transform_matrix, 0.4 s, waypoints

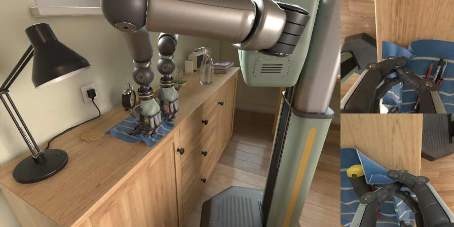R 426 -2 260, 2 0 -100, -96 29 -2, 0, tips 0 -3 144, 23 -8 140, 0 15 148, -23 -2 145. L 463 148 261, -1 1 -100, 96 -28 -1, 0, tips 0 7 144, 23 8 140, 0 -9 148, -23 3 144. Base. Camera 192 799 667, 24 -87 -43, -97 -24 -6
right matrix: -0.286 -0.958 0.018 0.426 -0.958 0.286 0.004 -0.002 -0.009 -0.017 -1.000 0.260; gripper: 0.000; thumb: 0.000 -0.003 0.144; index: 0.023 -0.008 0.140; middle: 0.000 0.015 0.148; ring: -0.023 -0.002 0.145
left matrix: 0.282 0.959 -0.008 0.463 0.959 -0.282 0.008 0.148 0.005 -0.010 -1.000 0.261; gripper: 0.000; thumb: 0.000 0.007 0.144; index: 0.023 0.008 0.140; middle: 0.000 -0.009 0.148; ring: -0.023 0.003 0.144
base: 0.000 0.000 0.000

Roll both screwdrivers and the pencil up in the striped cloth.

right matrix: -0.288 -0.957 0.017 0.427 -0.958 0.288 0.000 -0.004 -0.005 -0.016 -1.000 0.266; thumb: 0.000 0.018 0.130; index: 0.023 -0.009 0.140; middle: 0.000 -0.003 0.141; ring: -0.023 -0.011 0.140
left matrix: 0.279 0.960 -0.008 0.465 0.960 -0.279 0.010 0.150 0.007 -0.010 -1.000 0.267; thumb: 0.000 -0.014 0.131; index: 0.023 0.009 0.140; middle: 0.000 0.010 0.140; ring: -0.023 0.009 0.140
